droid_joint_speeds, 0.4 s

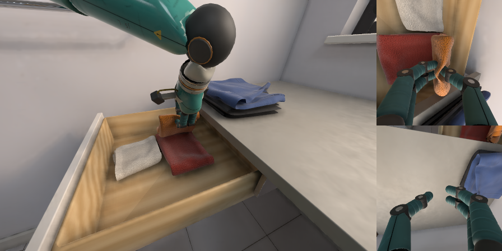R joints 103 76 -57 127 95 -96 32, 433 -194 1015, 23 -2 -97, 71 69 15, 24, tips 0 -21 145, 12 20 146, -12 20 146. L joints 100 42 -94 110 -129 94 132, 513 130 803, 47 35 -81, 66 47 59, 1, tips 0 8 145, 12 -11 145, -12 -10 146. Torso joints 426. Base. Head 14 32. Camera 189 22 981, 83 21 -52, 25 -97 0

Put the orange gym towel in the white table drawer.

[0.00, 0.00, 0.00, 0.00, 0.00, 0.00, 0.00, 0.81, 0.000, 0.000, 0.000, 0.000, 0.000, 0.000, 0.000, 0.000, 0.000, -0.10, -0.25, -0.09, -0.02, -0.15, 0.16, 0.25, 1.00, 0.000, 0.000, 0.000, 0.000, 0.000, 0.000, 0.000, 0.000, 0.000, 0.000, 0.000, 0.000, 0.000, 0.00, 0.00]
